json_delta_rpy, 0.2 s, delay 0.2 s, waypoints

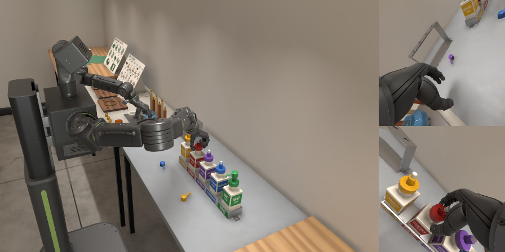R 537 -224 153, -2 -1 -100, 99 11 -2, 45, tips 13 10 104, 20 68 105, 5 68 105, -8 33 54, -18 33 49. L 454 268 90, 0 0 -100, -87 50 0, 45, tips 12 -11 104, 20 -68 105, 5 -68 106, -8 -34 55, -18 -33 50. Base. Camera -46 -1176 829, 43 78 -45, 88 -47 4

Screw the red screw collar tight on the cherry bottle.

{"right": {"position": {"x": 1.4, "y": 1.0, "z": 0.9}, "rotation": {"roll": 0.5, "pitch": -0.6, "yaw": 55.3}, "thumb": {"thumb_x": 0.1, "thumb_y": -0.3, "thumb_z": 0.0}, "index": {"index_x": -0.1, "index_y": -0.9, "index_z": 0.0}, "middle": {"middle_x": 0.0, "middle_y": -0.2, "middle_z": 0.0}, "ring": {"ring_x": 0.0, "ring_y": 0.1, "ring_z": -0.3}, "little": {"little_x": -0.3, "little_y": 0.0, "little_z": -0.2}}, "left": {"position": {"x": 0.0, "y": 1.4, "z": -0.7}, "rotation": {"roll": -0.1, "pitch": -0.4, "yaw": 0.7}, "thumb": {"thumb_x": 0.1, "thumb_y": 0.2, "thumb_z": 0.0}, "index": {"index_x": 0.0, "index_y": 0.6, "index_z": 0.0}, "middle": {"middle_x": 0.0, "middle_y": -0.1, "middle_z": 0.0}, "ring": {"ring_x": 0.0, "ring_y": 0.0, "ring_z": -0.2}, "little": {"little_x": 0.2, "little_y": 0.0, "little_z": 0.1}}, "base": {"forward": 0.0, "left": 0.3, "turn_left": 0.0}}
